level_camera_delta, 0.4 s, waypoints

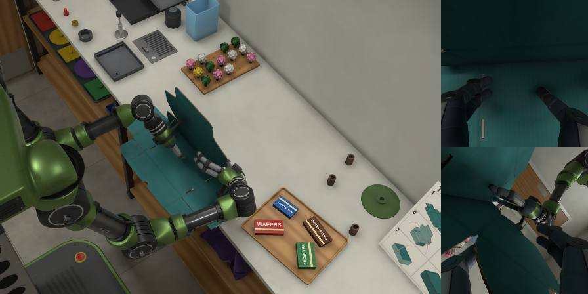R 39 1558 1070, -69 5 72, -60 -59 -54, 70, tips 0 -43 145, 12 44 147, -12 44 147. L -68 1657 1175, 34 91 24, 50 5 -87, 72, tips 0 45 146, 12 -44 147, -12 -45 146. Base. Camera 1679, 4 81 58, 100 -5 0

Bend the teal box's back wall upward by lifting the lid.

R545512529480505531498t500502500i500500500m500500500 L499518501500500501501t500500501i500500500m500501501 B500500500
